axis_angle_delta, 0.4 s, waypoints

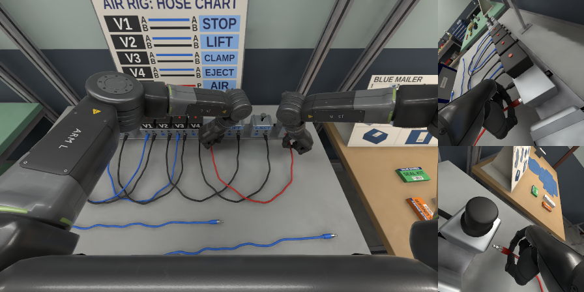R 434 -278 890, -1 18 -98, -8 -98 -17, 0, tips 16 37 107, 20 53 109, 7 46 62, -10 44 55, -23 43 50. L 456 27 891, -2 -10 -99, 5 -99 10, 0, tips 18 -38 106, 19 -54 107, 7 -44 63, -10 -42 56, -22 -41 51. Base. Head 0 54. Camera 69 -2 1425, 58 0 -82, 0 -100 0

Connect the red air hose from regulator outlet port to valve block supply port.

right position: 1.1 0.0 0.2; rotation: 0.09 0.79 -0.60 7.9; thumb: 0.3 1.3 -0.7; index: 0.1 -1.3 -0.8; middle: 0.0 0.0 0.0; ring: 0.0 0.1 0.0; little: 0.0 0.0 0.0
left position: 0.5 0.1 0.1; rotation: 0.30 -0.50 0.81 0.1; thumb: 0.3 -2.2 -1.5; index: 0.5 2.1 -1.6; middle: 0.0 0.0 0.0; ring: 0.0 0.1 0.0; little: 0.0 0.0 0.0
base: 0.0 0.0 0.0
head: -0.1 -0.1
